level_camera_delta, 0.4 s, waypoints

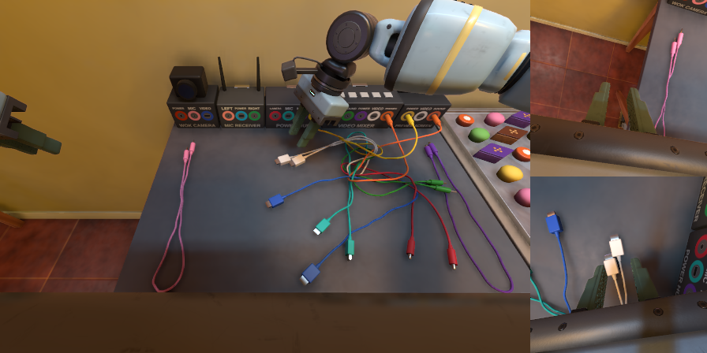R 78 353 359, -32 94 -13, -37 0 93, 34. L -347 243 226, 0 94 35, 100 0 1, 25. Base. Head 0 55. Camera 430, 0 82 57, 100 0 0

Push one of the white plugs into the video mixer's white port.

R496510498500499500500 L501500500 B500500500 E500500
